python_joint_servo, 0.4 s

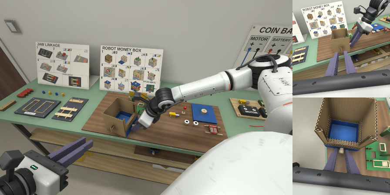R joints 80 69 -106 116 -122 42 33, 480 -262 38, 44 23 -87, 46 -89 0, 28. L joints 53 44 -75 124 -139 35 24, 447 -41 160, 43 -78 -46, -88 -48 0, 20. Torso joints 380. Base. Head -39 40. Camera 136 -53 558, 60 -48 -64, -63 -78 0
right.servo_j([1.395, 1.205, -1.856, 2.029, -2.135, 0.741, 0.573])
right.gripper.move(0.028)
left.servo_j([0.923, 0.773, -1.302, 2.159, -2.431, 0.603, 0.420])
left.gripper.move(0.020)
torso.move(0.380)
base.move(0.000, 0.000, 0.000)
head.move(-0.676, 0.700)

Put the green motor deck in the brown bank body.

right.servo_j([1.419, 1.262, -1.832, 2.088, -2.126, 0.794, 0.607])
left.servo_j([0.923, 0.773, -1.302, 2.158, -2.430, 0.603, 0.420])
